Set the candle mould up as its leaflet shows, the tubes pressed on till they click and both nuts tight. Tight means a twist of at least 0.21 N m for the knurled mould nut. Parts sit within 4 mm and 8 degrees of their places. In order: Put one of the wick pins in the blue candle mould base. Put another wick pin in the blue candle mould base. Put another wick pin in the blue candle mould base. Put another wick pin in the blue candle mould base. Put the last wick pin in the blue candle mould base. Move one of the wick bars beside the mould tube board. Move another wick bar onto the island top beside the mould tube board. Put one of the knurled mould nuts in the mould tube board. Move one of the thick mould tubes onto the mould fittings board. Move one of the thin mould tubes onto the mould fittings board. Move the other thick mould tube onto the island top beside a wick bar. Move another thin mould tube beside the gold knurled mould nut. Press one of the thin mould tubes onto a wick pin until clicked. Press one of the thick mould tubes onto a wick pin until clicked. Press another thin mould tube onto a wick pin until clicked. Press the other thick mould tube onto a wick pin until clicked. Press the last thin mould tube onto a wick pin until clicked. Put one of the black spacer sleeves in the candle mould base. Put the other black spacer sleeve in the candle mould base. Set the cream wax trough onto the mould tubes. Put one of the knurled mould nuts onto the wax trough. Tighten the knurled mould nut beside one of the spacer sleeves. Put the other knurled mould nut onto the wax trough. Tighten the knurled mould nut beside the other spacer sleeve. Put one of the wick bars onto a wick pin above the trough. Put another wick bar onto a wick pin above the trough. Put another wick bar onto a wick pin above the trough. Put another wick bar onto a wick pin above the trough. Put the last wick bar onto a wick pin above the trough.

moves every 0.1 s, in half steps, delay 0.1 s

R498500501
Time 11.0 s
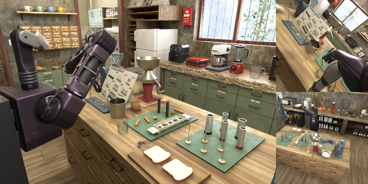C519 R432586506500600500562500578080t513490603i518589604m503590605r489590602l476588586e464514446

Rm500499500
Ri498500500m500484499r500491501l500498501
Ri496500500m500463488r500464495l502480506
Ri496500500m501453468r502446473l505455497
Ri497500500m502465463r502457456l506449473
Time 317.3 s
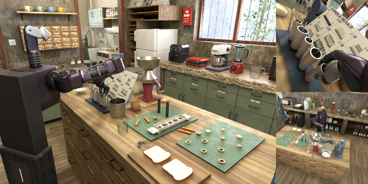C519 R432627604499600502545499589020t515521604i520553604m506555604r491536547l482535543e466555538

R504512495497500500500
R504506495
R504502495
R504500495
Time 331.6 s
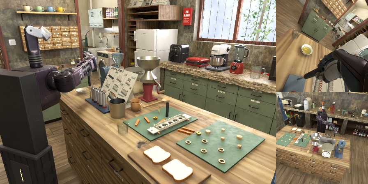C519 R392598656505600498477503597013t512526605i520551605m505551605r492536547l482535542e419556572

R505500489510500507500
R509498491506500512500
R508500499499500512500
R506500505493500510500
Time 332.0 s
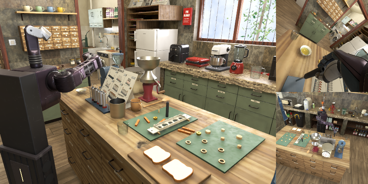C519 R393598655502600505477496597013t512526605i520551605m505551605r492536547l482535542e427556570

R502500511489500505500t501511497
R496500509490500500500
R492500501496500495500
R489500495503500492500
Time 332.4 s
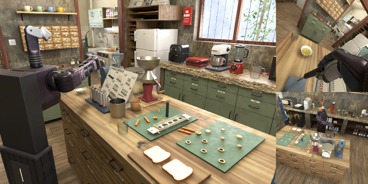C519 R394598656498600499477500597013t513526605i520551605m505551605r492536547l482535542e423558571

R493498493505500494500
hold
hold
hold
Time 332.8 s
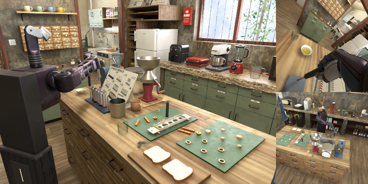C519 R393598656501600501478500597013t513526605i520551605m505551605r492536547l482535542e423557571

hold
R497502498
R497504498501498498500
R497506498
R498504499
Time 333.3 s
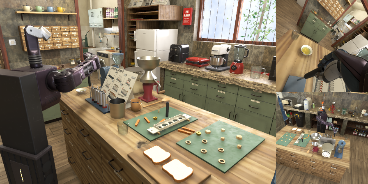C519 R393599656501600501477500597013t513526605i520551605m505551605r492536547l482535542e424557571

hold
hold
hold
R497522498
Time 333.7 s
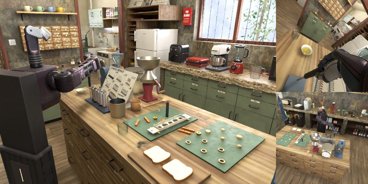C519 R393599656502600501477499597013t513526605i520551605m505551605r492536547l482535542e424557571

R496548499
R497564498e503528502
R497566498e503528500
R497566498
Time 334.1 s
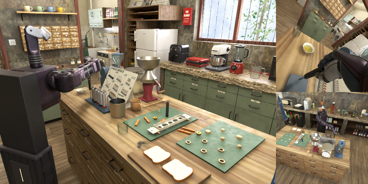C519 R393608656502600501477499597013t513526605i520551605m505551605r492536547l482535542e424561571

R497566498
R498562499
R498558499
R497546498
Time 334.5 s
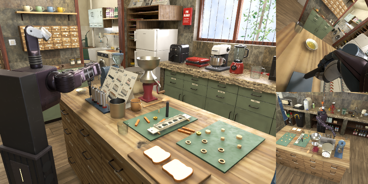C519 R393621656502600501477500597013t513526605i520551605m505551605r492536547l482535542e424568572

R497530498
R497514498
hold
hold
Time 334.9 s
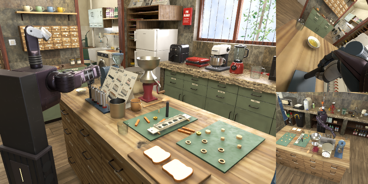C519 R393627656502600501477499597013t513526605i520551605m505551605r492536547l482535542e423572572

R498498499499500502500
hold
hold
hold
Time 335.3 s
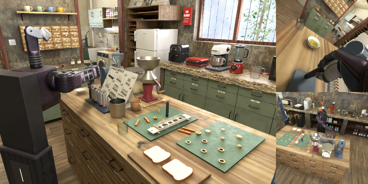C519 R393627656501600500477500597013t513526605i520551605m505551605r492536547l482535542e423572572

Rt501505499i500499500m500497499
R498496496t500499500i500499500m500499500
R498494496t500498500i500502500m500502500
R498490499t500496500i500504500m500504500
R498474499t500492500i500509500m500508500r500500501l500500501
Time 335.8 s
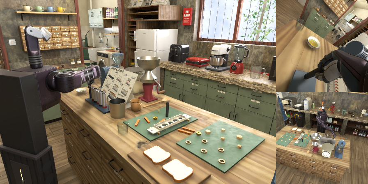C519 R393626656501600500477500597016t513524605i520552605m505553605r492536547l482535542e423572572

R497454498t500494500m500508500r500497503l500498504
R497428498i500505500m500505500r500498505l500499503
R500410497r500499503l501498505e506444495
R500402497r500500502
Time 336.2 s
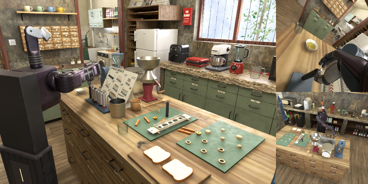C519 R392616656501600501477500597030t513518605i520560605m505561605r492534551l481534546e424568572

R497408498r500500502l501499503
R497424498499500502500
R497444498r500500502l500500501
R498468499t500501500r500500502l500500501
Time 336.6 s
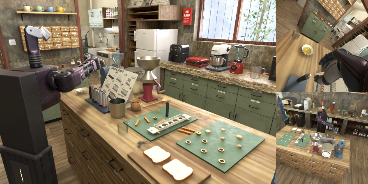C519 R393600656500600500477500597031t513517605i520561605m505561605r492534553l482533549e424558571

hold
Rr500500502
hold
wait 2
B500499500
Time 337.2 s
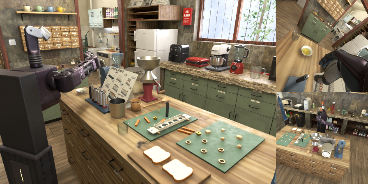C519 R392597656500600500477500597030t513518605i520561605m505561605r492534556l482533550e423556571

B496494501
B489484502
B482473503
B476463504
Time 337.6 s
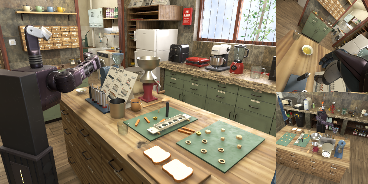C519 R394598653501600500476500597030t513518605i520561605m505561605r492534556l482533550e425556568

B471455505
B467449506
B465446507
B465447507
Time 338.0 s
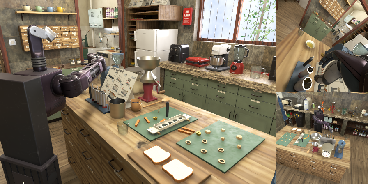C519 R406597633500600500475500597030t513518605i520561605m505561605r492534556l482533550e437556552

B467450506
B471456505
B476463504
B482473503
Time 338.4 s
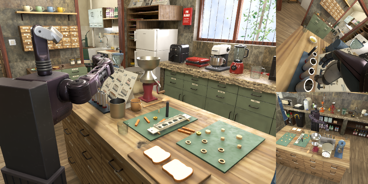C519 R418597614500600500473500596030t513518605i520561605m505561605r492534556l482533550e450556532

B489484502
hold
hold
hold
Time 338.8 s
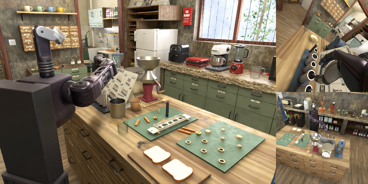C519 R422597608500600500473500596030t513518605i520561605m505561605r492534556l482533550e455556525

hold
hold
hold
hold
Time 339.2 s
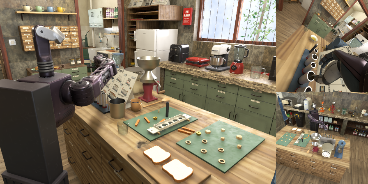C519 R422597609500600500473500596030t513518605i520561605m505561605r492534556l482533550e456556525

hold
hold
hold
R528504487500504500500
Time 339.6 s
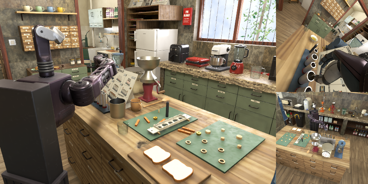C519 R421597609500600500473500596030t513518605i520561605m505561605r492534556l482533550e456556525

R563508475500508500500
R599514461500512500500
R618516453500514500500e606498453
R629518449500516500500e606498443
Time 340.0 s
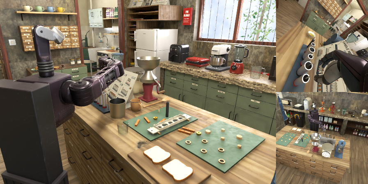C519 R435599604500600500478500598030t513518605i520561605m505561605r492534556l482533550e466556522

R631518450500516500500e595502440
R629520449498516499500e585508440
R631520450498518499500e577510438
R630520452499518502500e569512435
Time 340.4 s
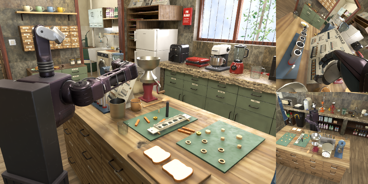C519 R461603594501600501489500599030t513518605i520561605m505561605r492534556l482533550e486557510

R631520450499516502500e563516433
R629520449500516500500e555514436
R629520449498516499500
R630518452498518499500
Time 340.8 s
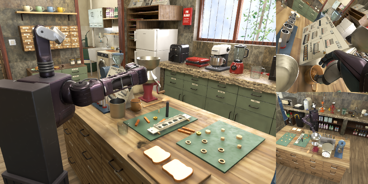C519 R487607585500600501501499600030t513518605i520561605m505561605r492534556l482533550e499559497

R631518450498518499500
R631518450501516498500
R632520449501516498500e525518456
R631518450500516500500e516514467
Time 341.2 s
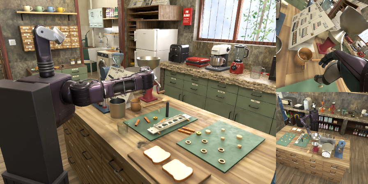C519 R513611575500600500512500599030t513518605i520561605m505561605r492534556l482533550e506563486

R630518452500518500500e510516480
R625518454498516499500e503522492
R620518454500516497500e500520503
R595514463501512498500
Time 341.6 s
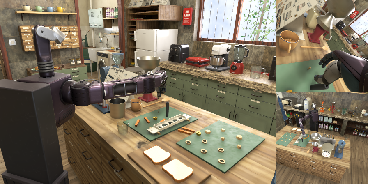C519 R538615566499600500523500597030t513518605i520561605m505561605r492534556l482533550e508567482

R568508472501510498500
R535504484
R512500494
R501498498
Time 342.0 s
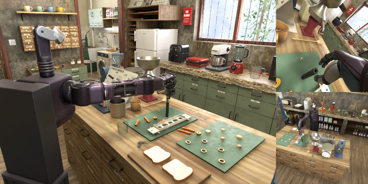C519 R550617561500600500528500596030t513518605i520561605m505561605r492534556l482533550e507569484

hold
hold
hold
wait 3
R494498498
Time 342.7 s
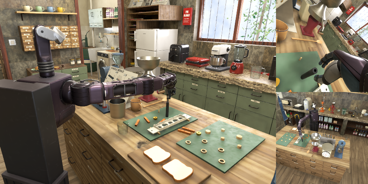C519 R551617561500600500528500596030t513518605i520561605m505561605r492534556l482533550e506569485

hold
hold
hold
R495518503
R493540509
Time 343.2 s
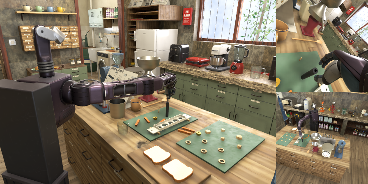C519 R550617561500600500528500596030t513518605i520561605m505561605r492534556l482533550e507569484

R493552509
R496546505
R498528499
hold
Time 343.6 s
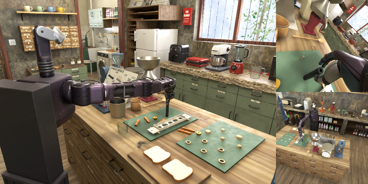C519 R550626563500600500528500596030t513518605i520561605m505561605r492534556l482533550e505574487

R495500496500502500500
hold
hold
hold
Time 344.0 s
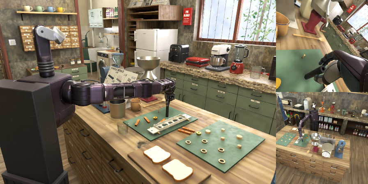C519 R550628562500600500529500596030t513518605i520561605m505561605r492534556l482533550e505575487

Rt500506500i500496500m500495500
hold
Rt500506500i500495500m500495500
Rt500505500i500495500m500495500
Rt500505500i500495500m500495500
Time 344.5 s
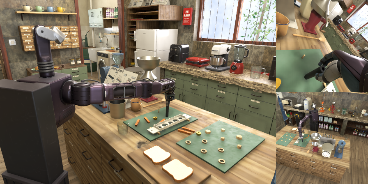C519 R550628562500600500529500596020t513524605i520557605m505556605r492534556l482533550e505575487

Rt500505500i500495500m500495500
Rt500501499i500495500m500500499
Ri500495500m500500499
Rt500508498i499499499m500496499r500500499
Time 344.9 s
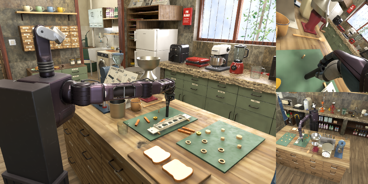C519 R550627562500600500529500596014t513526605i520551606m505553606r492534556l482533550e505575487

Rt501514496i499497498m500493498r500500498l500501498
Rt501515496r500500497l501500498
Ri499495498l501500498
Rm499493497r500500498l500500498
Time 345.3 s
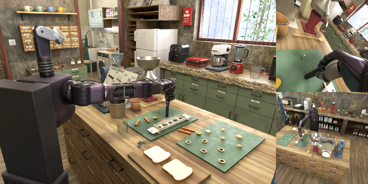C519 R550628563500600500529500596012t513528605i520551605m506553606r492534553l483533548e505575487

Rm499492497r500500498l500500498
Rr500500498l500500498
Rr500500498l500500498
Rt501514496r500500498
R497492500i499495499r500500498l500501498
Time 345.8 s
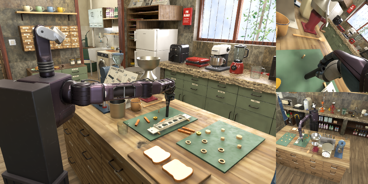C519 R550628562500600500529500596012t513527605i520551605m505553605r492534551l482533546e505575487

R496466499m500492497r500500498
R492434501i499494498
R469406504500498500500t501514495m500491496r499501499l500501499
R440400511500496500500t501515495e515442468
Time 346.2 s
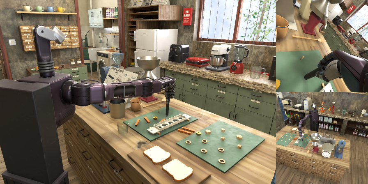C519 R550622563500600500529500596012t513528605i520551605m505553606r492534549l482534544e505572486

R403416520500494500500t501516495i499494498m499490496e515444468
R379440527500494500500r500501499
R367458530500494500500
R364460533500494500500r500501499
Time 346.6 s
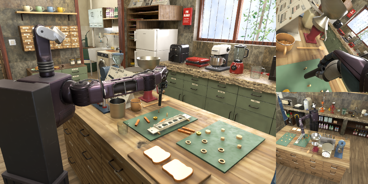C519 R534606567500600500526500597011t513528605i520551605m505553605r491535548l482535543e508562481

R364462533499494502500
R364462533499494502500e482468526
R366462532499494502500e476464537
R364460530500494500500
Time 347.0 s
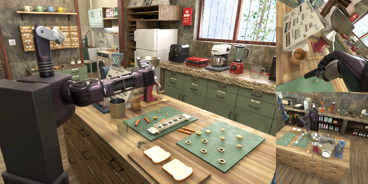C519 R508599574500600500522500598011t513528605i520551605m505553606r492535547l482535543e506557484

R364462530500494500500
R366462532500492500500
R366462532e451468556
R366460532500494500500e444466558
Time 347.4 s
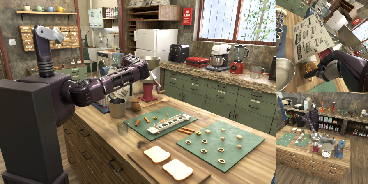C519 R483592580501600500518500598011t513528605i520551605m505553606r492535547l482535543e500551493

R363460532500494500500e436466559
R366464532502492501500e430470560
R372482529
R388502526500494500500
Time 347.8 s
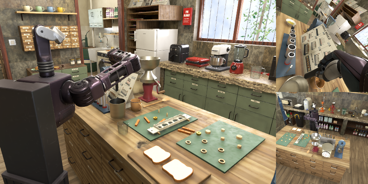C519 R457585587501600500514500599011t513528605i520551605m505553606r492535547l482535543e487544505

R424528516
R461544508
R489536501
R497516498
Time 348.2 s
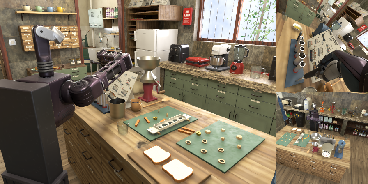C519 R441589591501600499511501599011t513528605i520551605m505553606r492535547l482535543e478545512

R497504498
hold
hold
Rt500516494m500490495r500501500
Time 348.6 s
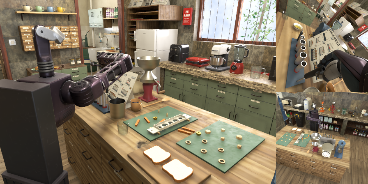C519 R441591591501600500511500599011t513528605i520551605m505553606r492535547l482535543e478546513

hold
hold
R497500498
R498504499498500499500
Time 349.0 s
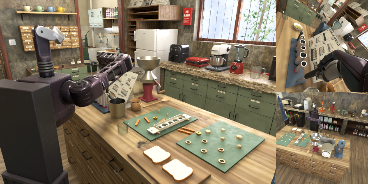C519 R441591591500600500511500599011t513528605i520551605m505552605r492536547l482535543e479546513

R500510500496500499500
R498512499
R497512498498500499500
R497510498
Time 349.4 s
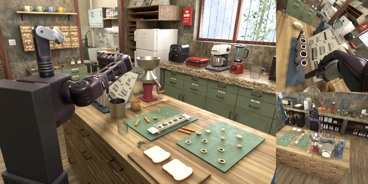C519 R441593591501600498511502599011t513528605i520551605m505552605r492536547l482535543e478547513

R497510498
R496512499
R496512499
R497512500
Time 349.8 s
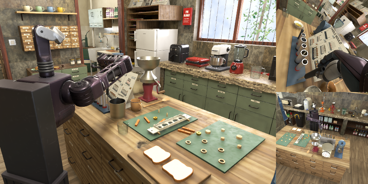C519 R441595591501600498511502599011t513528605i520551605m505552605r492536547l482535543e478548514

R497510498
R497510498
R497508498
hold
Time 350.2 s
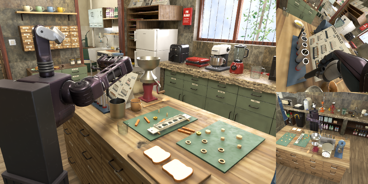C519 R441598591501600498511502599011t513528605i520551605m505552605r492536547l482535543e479550514

hold
hold
hold
R498524499e499502502
R497548500e498516506
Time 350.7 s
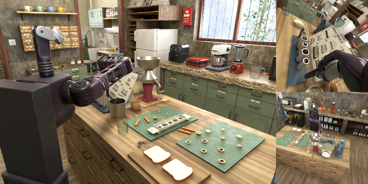C519 R441598591501600498511502599011t513528605i520551605m505552605r492536547l482535543e479550514

R497566500
R496568499
R497568498
R498568499
